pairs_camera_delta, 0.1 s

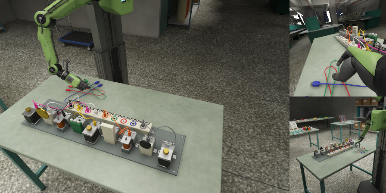R -381 -72 1190, 59 32 74, 56 49 -66, 16, tips 15 25 124, 15 68 125, 6 44 75, -10 40 66. Base. Camera 796, -1 -75 -66

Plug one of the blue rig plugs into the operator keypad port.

position x=+4 y=+3 z=+12 rotation rx=+6.1 ry=+3.5 rz=+5.7 grip=-1 thumb thumb_x=+0 thumb_y=+0 thumb_z=+0 index index_x=+0 index_y=+0 index_z=+0 middle middle_x=+0 middle_y=+0 middle_z=+0 ring ring_x=+0 ring_y=+0 ring_z=+0 | base forward=+0 left=+0 turn_left=+0.0
